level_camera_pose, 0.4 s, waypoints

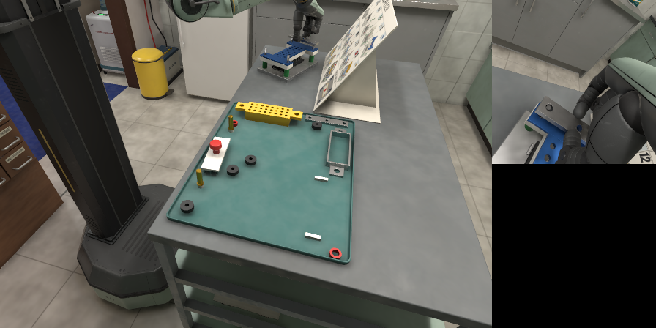R 214 411 1129, -2 100 0, 64 1 77, 9, tips 22 36 129, 24 74 130, 8 54 76, -13 52 67. Camera 1370, 1 68 74, 100 -1 0
R553603532498600500564501577009t500500500i500500500m500500500r500500500

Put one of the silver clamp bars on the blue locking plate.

R554604532498600500564501577000t501516492i503485492
